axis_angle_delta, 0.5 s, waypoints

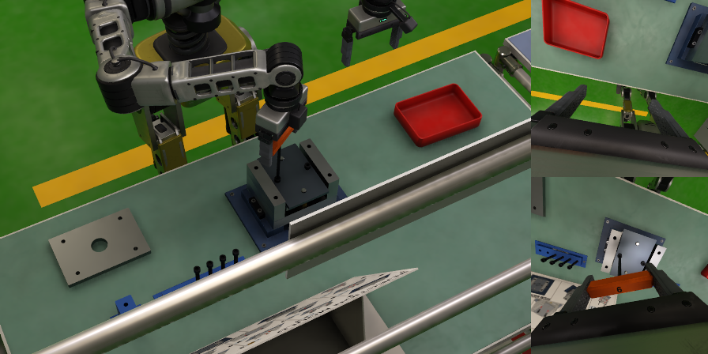R 487 -96 1154, 0 -1 -100, -43 90 -1, 89. L 370 221 1133, 0 0 -100, -11 -99 0, 110. Base. Camera 1295 -699 2374, -49 35 -80, 56 83 2

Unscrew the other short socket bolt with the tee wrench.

right position: 0.0 0.0 0.2; rotation: 0.00 0.00 1.00 11.0; gripper: 7.9
left position: 0.0 0.0 0.1
